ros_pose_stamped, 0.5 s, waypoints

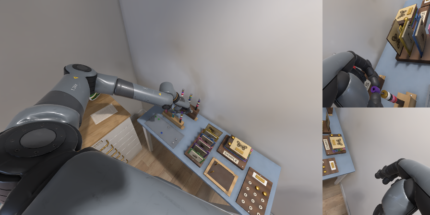R 253 -681 1362, -25 -12 -96, 93 24 -28, 96, tips 17 -13 122, 29 106 123, 6 107 125, -18 107 121. L 548 58 961, 1 0 -100, -49 87 0, 0, tips 17 -33 107, 25 -56 108, 6 -44 66, -13 -41 59. Base. Head 22 53. Camera 119 28 1559, 56 22 -80, 37 -93 0
right_pose: {position: {x: 0.2532, y: -0.6806, z: 1.3620}, orientation: {x: -0.605, y: -0.784, z: 0.126, w: 0.066}}
right_gripper: {position: 0.0960}
right_thumb: {thumb_x: 0.0168, thumb_y: -0.0127, thumb_z: 0.1219}
right_index: {index_x: 0.0291, index_y: 0.1060, index_z: 0.1235}
right_middle: {middle_x: 0.0056, middle_y: 0.1070, middle_z: 0.1246}
right_ring: {ring_x: -0.0180, ring_y: 0.1068, ring_z: 0.1211}
left_pose: {position: {x: 0.5484, y: 0.0581, z: 0.9614}, orientation: {x: -0.251, y: 0.968, z: 0.001, w: 0.003}}
left_gripper: {position: 0.0001}
left_thumb: {thumb_x: 0.0174, thumb_y: -0.0335, thumb_z: 0.1069}
left_index: {index_x: 0.0248, index_y: -0.0564, index_z: 0.1083}
left_middle: {middle_x: 0.0056, middle_y: -0.0438, middle_z: 0.0657}
left_ring: {ring_x: -0.0134, ring_y: -0.0413, ring_z: 0.0585}
base: {forward: 0.0000, left: 0.0000, turn_left: 0.000}
head: {pan: 0.381, tilt: 0.923}

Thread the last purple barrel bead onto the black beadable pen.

right_pose: {position: {x: 0.2533, y: -0.6813, z: 1.3615}, orientation: {x: -0.605, y: -0.784, z: 0.126, w: 0.066}}
right_index: {index_x: 0.0291, index_y: 0.1059, index_z: 0.1235}
left_pose: {position: {x: 0.5490, y: 0.0551, z: 0.9432}, orientation: {x: -0.251, y: 0.968, z: 0.001, w: 0.004}}
left_gripper: {position: 0.0000}
left_thumb: {thumb_x: 0.0184, thumb_y: -0.0366, thumb_z: 0.1059}
left_index: {index_x: 0.0248, index_y: -0.0533, index_z: 0.1068}
left_middle: {middle_x: 0.0056, middle_y: -0.0438, middle_z: 0.0656}
left_ring: {ring_x: -0.0132, ring_y: -0.0413, ring_z: 0.0584}
head: {pan: 0.380, tilt: 0.922}
